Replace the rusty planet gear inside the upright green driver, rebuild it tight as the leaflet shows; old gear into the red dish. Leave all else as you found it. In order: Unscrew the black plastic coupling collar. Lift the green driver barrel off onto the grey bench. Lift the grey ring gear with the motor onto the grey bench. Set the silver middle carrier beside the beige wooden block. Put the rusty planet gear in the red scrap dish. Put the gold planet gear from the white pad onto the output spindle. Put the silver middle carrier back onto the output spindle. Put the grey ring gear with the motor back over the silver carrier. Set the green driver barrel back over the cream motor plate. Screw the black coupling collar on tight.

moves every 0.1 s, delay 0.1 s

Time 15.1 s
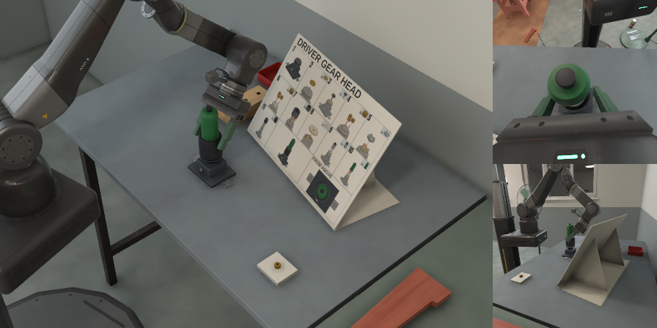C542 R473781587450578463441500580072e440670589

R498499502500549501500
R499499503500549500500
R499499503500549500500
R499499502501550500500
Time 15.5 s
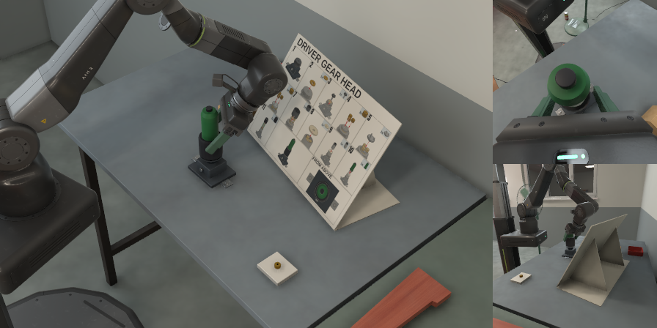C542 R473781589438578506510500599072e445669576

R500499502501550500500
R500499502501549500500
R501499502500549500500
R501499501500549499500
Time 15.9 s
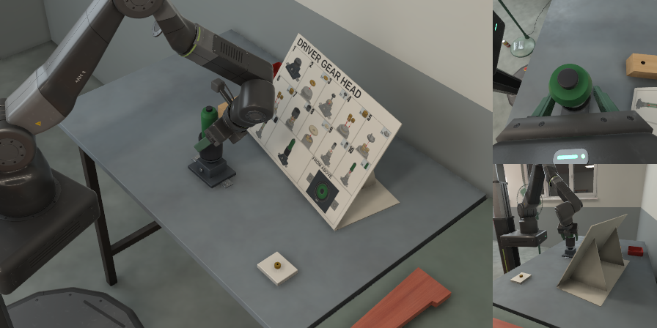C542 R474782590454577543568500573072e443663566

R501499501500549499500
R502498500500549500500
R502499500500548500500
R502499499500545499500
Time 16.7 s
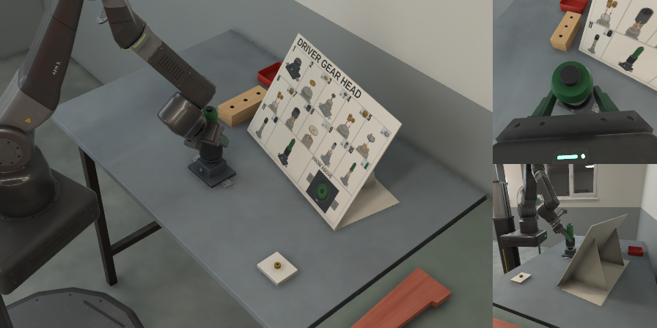C542 R476781590527578557590500457072e425648556

hold
R499499500500500499500
hold
R499499500500500500500
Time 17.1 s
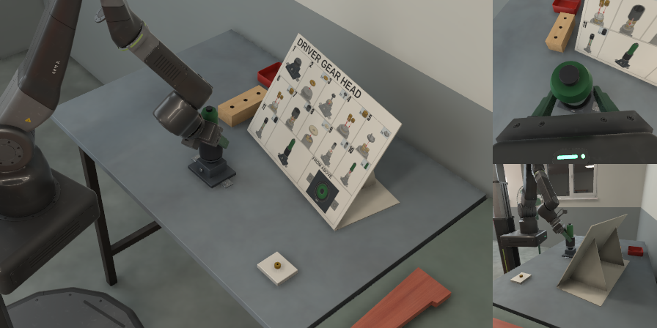C542 R476781590530577556588500453072e424647556

hold
hold
R499500500500500500476
hold
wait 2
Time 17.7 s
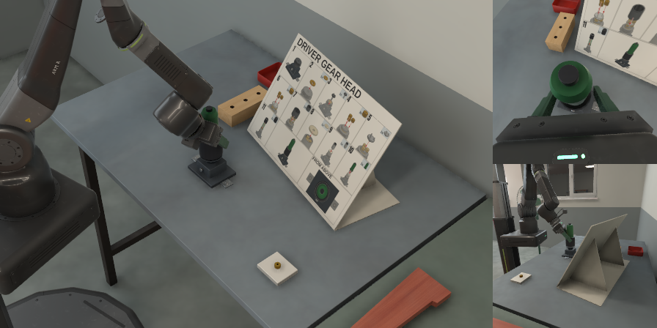C542 R476781590530578556588500452061e425647556

hold
hold
R498499501500499500500
R498499501500494499500
R498499501500488499500
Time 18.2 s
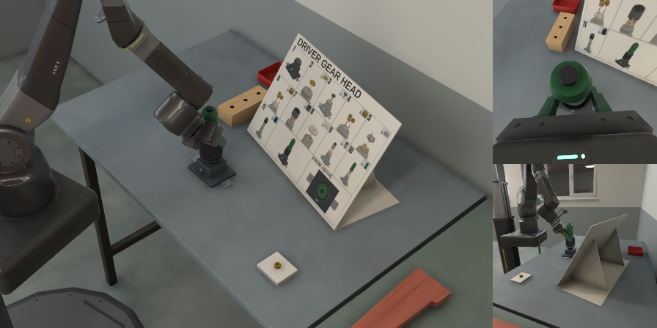C542 R476781590529578556589500454057e425647556

R497499502500478500500
R497499502500469499500
R496499502500465499500
R496499502500463499500
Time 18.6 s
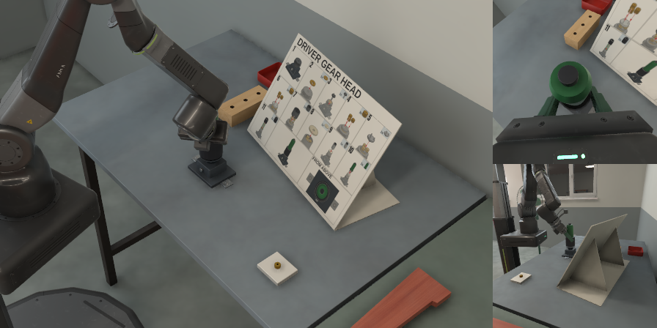C542 R475781590503578563600500495057e431651556

R496499502501463499500
R496499502501463499500
R496499501501463500500
R496499501501463500500
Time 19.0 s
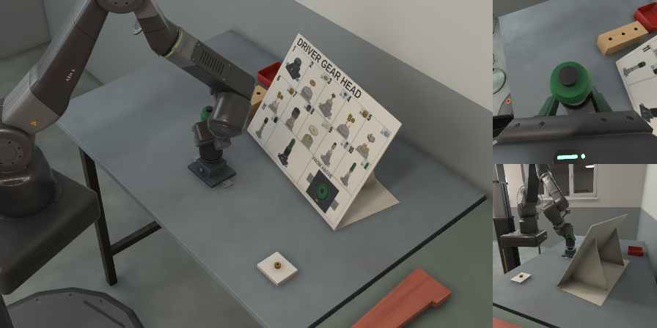C542 R474781589470578555588500548057e439658560

R495499501501462500500
R495499500501462500500
R495499500501463500500
R496499500501463500500
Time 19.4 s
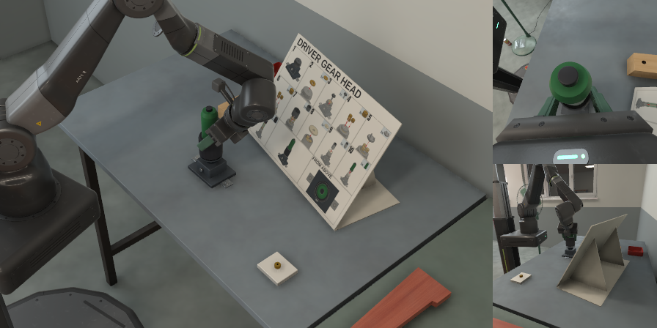C542 R474781589445578530549500587057e444665568

R496499499500463500500
R496499499500463500500
R496499499500462500500
R497499498500462500500
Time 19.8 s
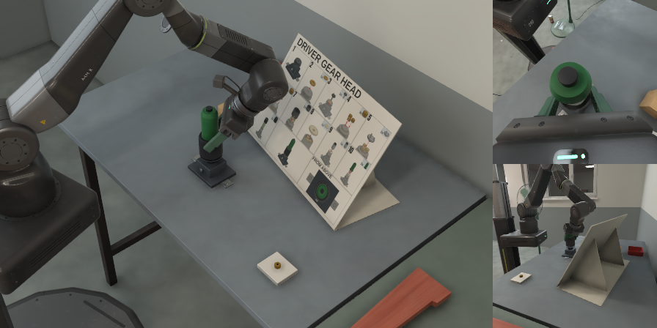C542 R474781588437578501503500600057e445668576

R497499498500463500500
R497499498500463500500
R498499498500463500500
R498499498500463500500
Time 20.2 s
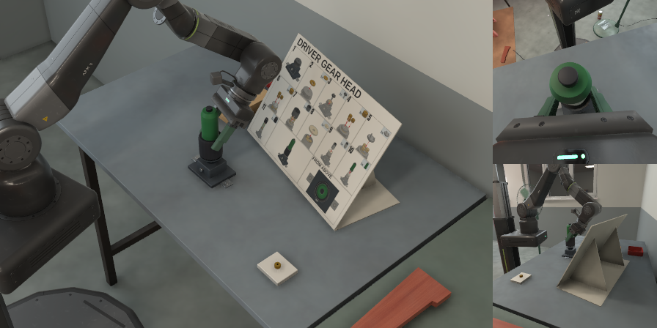C542 R474781587448578465444500583057e440670589

R498499498500463500500
R499499498500462500500
R499499498500462500500
R500499499499463500500
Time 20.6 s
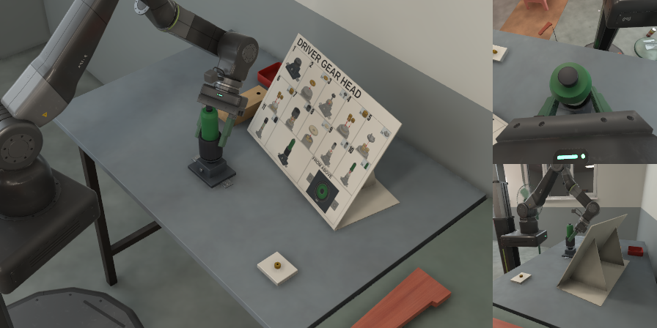C542 R475781587475578443408500540057e432667596

R500499499499463500500
R500499499500463500500
R500499499500463500500
R500499500500463500500
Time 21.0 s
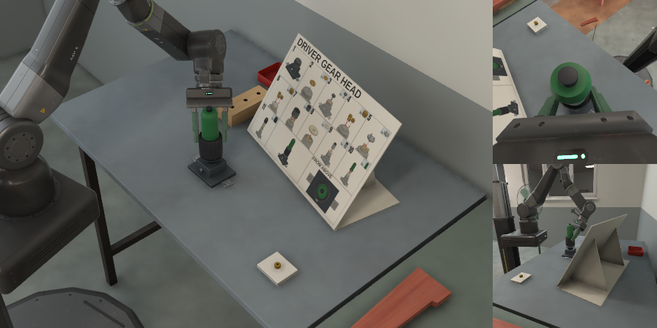C542 R475781587509578438401500485057e423661597

R501499500500463500500
R501499500500463500500
R501499501500463500500
R501499501500464500500
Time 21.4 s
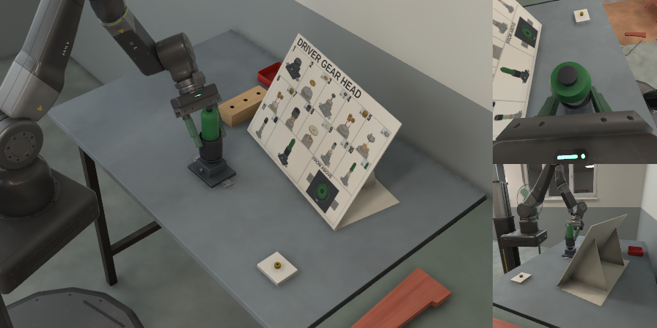C542 R476781587538577449419500441057e418656595

R501499501500465500500
R500499501500467501500
R499499501500474501500
R499499501500483501500
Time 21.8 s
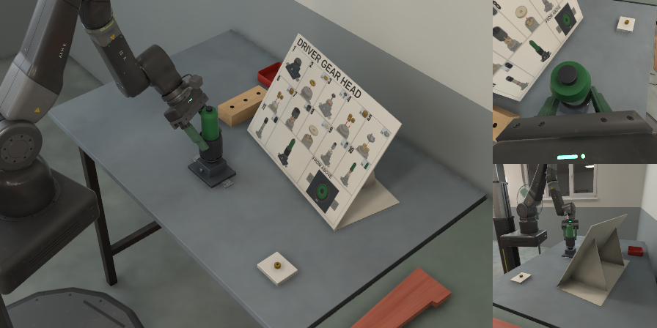C542 R477781588559577476461501408057e419651582

R498500501500491501500
hold
hold
R498500500500500501515
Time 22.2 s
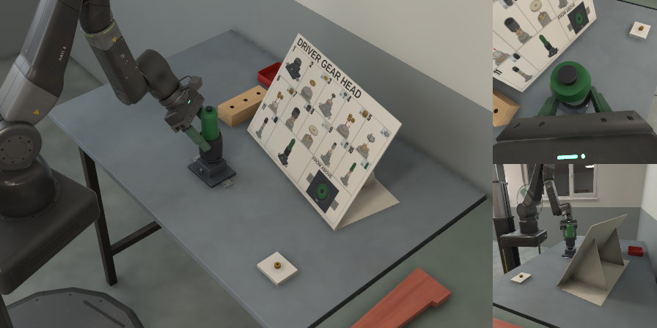C542 R477781588561577480468500405057e420650579

hold
hold
hold
hold
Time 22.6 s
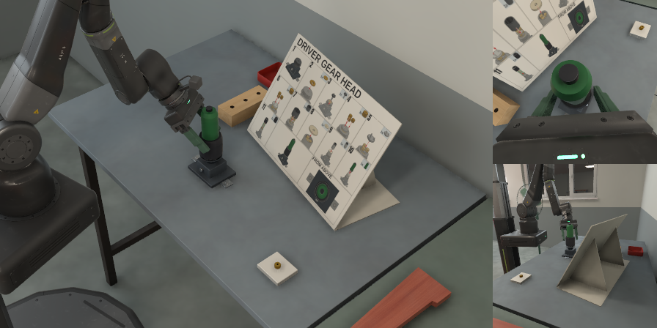C542 R477781588560577480469500405072e420650579

R500499499500505500500
R500499499500511500500
R499499499500520500500
R499499498500529500500
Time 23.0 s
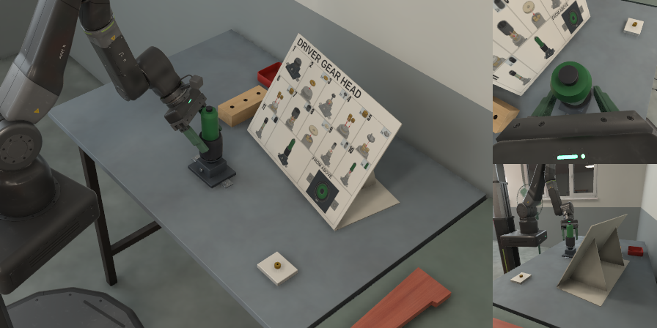C542 R477781587556578471453500412072e418651584

R499499498500536500500
R498500497500543500500
R496500498499547500500
R495500499499549501500
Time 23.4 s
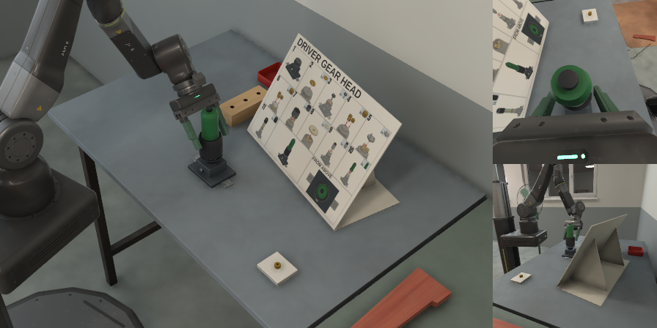C542 R476781587529578445411501454072e419657595

R495499499500550501500
R496499498500550500500
R496499499499550500500
R496500500499550500500
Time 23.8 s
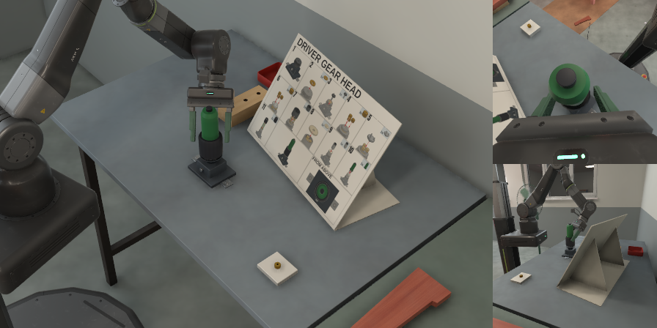C542 R474781587484578440403500526072e429665596

R497500500500550500500
R497499500500550501500
R497499501500550501500
R498499502500549500500
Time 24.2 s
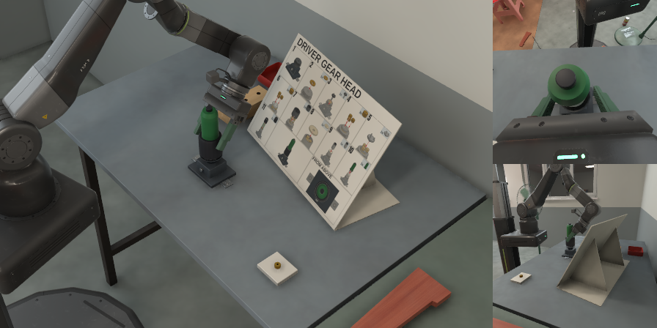C542 R473781587450578462439500579072e438670591

R498499502501549500500
R498499503501550500500
R499499503500550500500
R500499503500549500500
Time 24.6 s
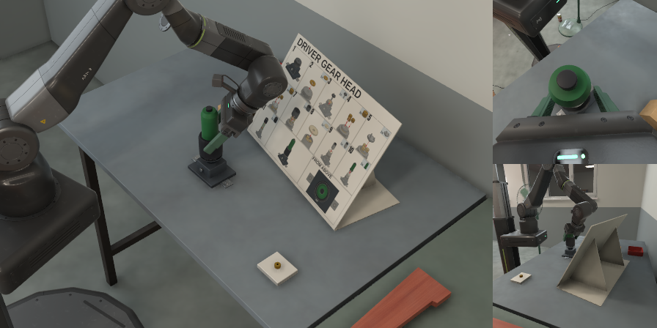C542 R473781589438578511518500598072e445668575

R500499502501549500500
R501499501501549500500
R501498501500549500500
R501498502500549499500
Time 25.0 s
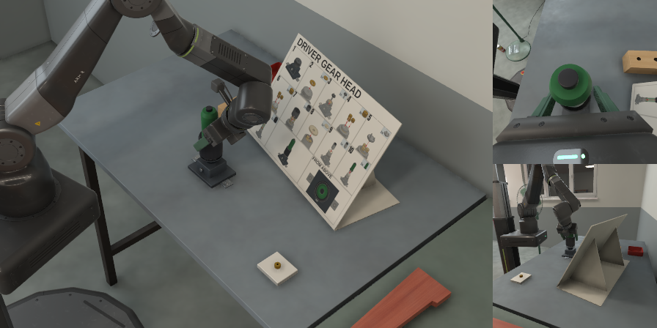C542 R474781590457577547573500568072e442662564

R501499501500549499500
R502499500500549500500
R502499499500548500500
R502499499500544499500
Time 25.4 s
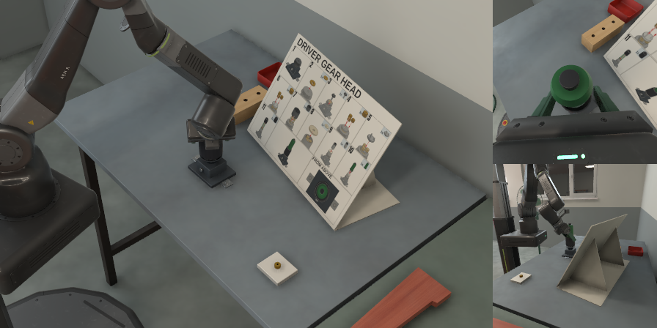C542 R475781590505578563600500491072e430651556

R501499498500536499500
R500500498500524500500
R500500499500513500500
R499500500500505500500
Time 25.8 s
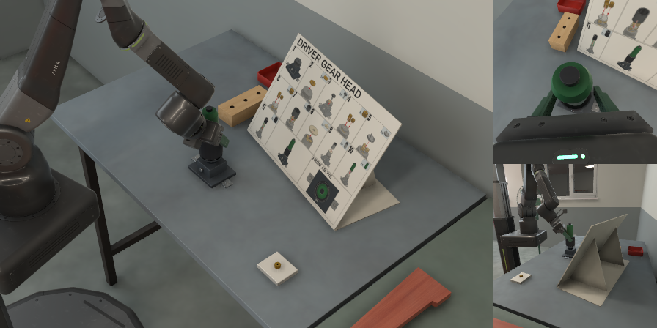C542 R476781590528578556589500455072e425647556

hold
R499499500
hold
R499499500500500500476
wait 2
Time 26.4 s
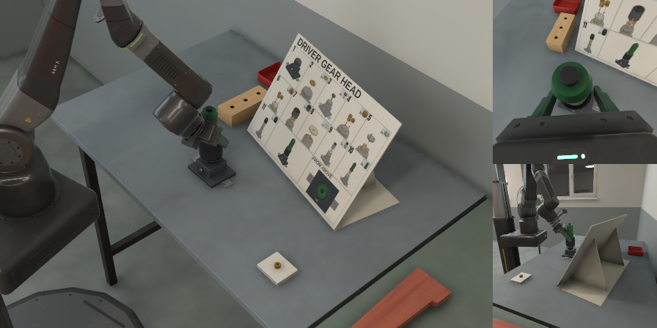C542 R476781590529578556588500453068e424647556

hold
hold
hold
R498499501500497500500
R498499501500492500500
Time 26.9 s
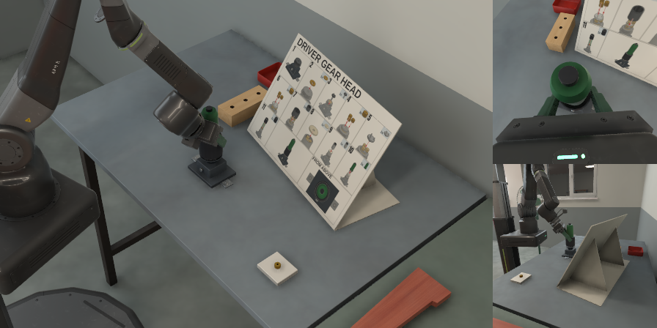C542 R476781590529578556589500454058e424647556

R498499502500484499500
R498499502500474499500
R497499502500467499500
R497499502500464499500
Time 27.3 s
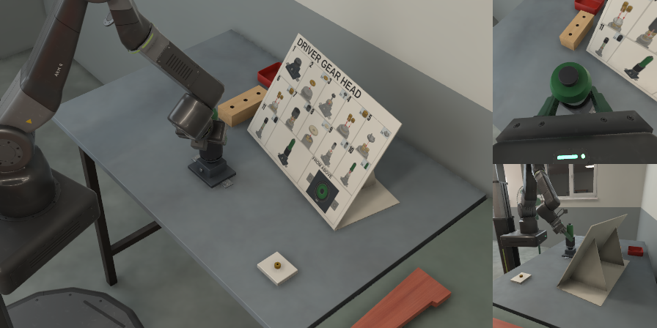C542 R475781590512578562598500481058e427649556

R496499502500463499500
R496499502501463499500
R496499502501463500500
R496499501501463500500
